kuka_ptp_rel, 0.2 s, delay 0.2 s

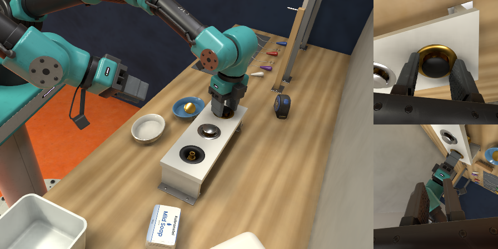R joints 1 20 116 131 16 149, 616 -157 225, 80 37 -47, -60 45 -66, 24. L joints -20 65 51 -20 72 -12, 799 34 98, 0 0 -100, 63 77 0, 46. Camera 827 -682 612, -14 75 -64, 97 25 8

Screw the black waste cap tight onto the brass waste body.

L: PTP_REL {A1 0.07, A2 -0.10, A3 0.09, A4 0.36, A5 -0.22, A6 21.67}
